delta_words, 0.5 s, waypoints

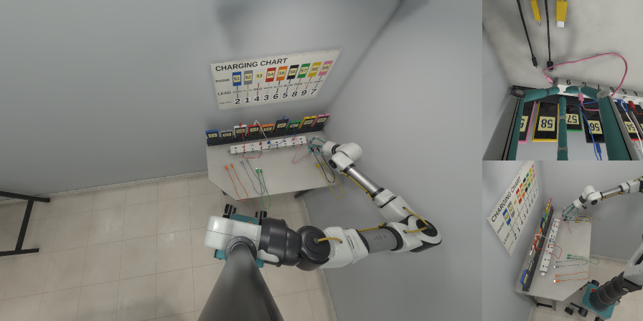R 426 997 489, -25 81 54, -95 -30 1, 16, tips 0 -14 199, 12 7 200, -12 7 200. Base. Camera 1081, -1 93 36, 100 1 0

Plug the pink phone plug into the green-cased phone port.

R right 15 down 26 away 62 tipnear 13 ccw 23 tipright 10 open 3t500498500i500500500m498501500 B500500500
